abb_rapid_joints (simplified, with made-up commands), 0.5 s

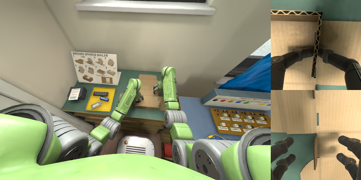R joints -3 6 45 53 133 130 45, 554 -175 58, 0 0 -100, 0 100 0, 80, tips 18 -48 147, 18 49 147, -18 48 147, -18 -49 147. L joints -21 -3 34 74 133 130 65, 466 45 15, 2 -1 -100, -1 100 -1, 0, tips 19 5 144, 18 -10 139, -18 -69 147, -18 71 146. Torso joints 691. Base. Head 6 57. Camera 98 7 765, 54 5 -84, 10 -99 0
T_ROB_R: MoveAbsJ [-2.7,5.7,45.2,52.7,132.8,130.1,45.4], v10, fine, tool0;
T_ROB_R: g_MoveTo 80.3;
T_ROB_R: Set_thumb [18.4,-47.6,146.7];
T_ROB_R: Set_index [18.4,48.6,146.8];
T_ROB_R: Set_middle [-18.4,48.3,146.6];
T_ROB_R: Set_ring [-18.4,-48.6,146.8];
T_ROB_L: MoveAbsJ [-21.3,-3.3,33.8,74.2,133.3,130.2,64.6], v10, fine, tool0;
T_ROB_L: g_MoveTo 0.0;
T_ROB_L: Set_thumb [18.8,5.1,143.8];
T_ROB_L: Set_index [18.4,-9.6,139.3];
T_ROB_L: Set_middle [-18.4,-69.1,147.1];
T_ROB_L: Set_ring [-18.4,70.6,146.1];
Set_torso [691.1];
Set_base [0.0,0.0,0.0];
Set_head [5.7,57.2];

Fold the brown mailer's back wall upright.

T_ROB_R: MoveAbsJ [-2.6,6.4,44.7,52.2,133.2,129.7,45.5], v10, fine, tool0;
T_ROB_R: g_MoveTo 80.4;
T_ROB_R: Set_thumb [18.4,-47.3,146.2];
T_ROB_R: Set_index [18.4,49.0,146.9];
T_ROB_R: Set_middle [-18.4,41.9,146.6];
T_ROB_R: Set_ring [-18.4,-41.4,146.8];
T_ROB_L: MoveAbsJ [-21.6,-2.3,32.4,72.7,133.6,128.9,65.7], v20, fine, tool0;
T_ROB_L: Set_thumb [18.7,2.1,142.9];
T_ROB_L: Set_index [18.4,-2.5,136.7];
T_ROB_L: Set_middle [-18.4,-66.6,147.9];
T_ROB_L: Set_ring [-18.4,63.6,148.6];
Set_torso [690.2];
